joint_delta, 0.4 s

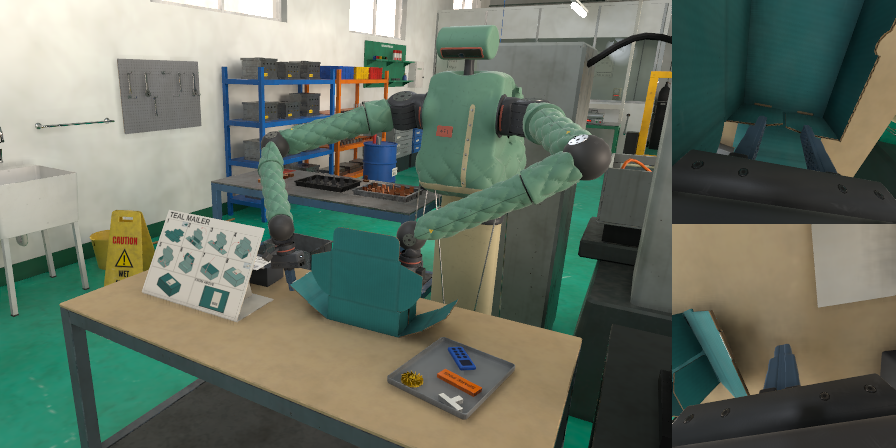R joints 64 58 -93 97 82 -59 35, 717 -350 42, 0 21 -98, 6 -98 -21, 0. L joints 86 29 -119 102 78 -60 -11, 696 59 85, 0 0 -100, -100 -2 0, 48. Torso joints 853. Base. Camera 2020 575 745, -83 -48 -29, -51 86 2

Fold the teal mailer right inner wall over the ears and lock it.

R485512541511594524446540 L495498498495494505500499 B500500500
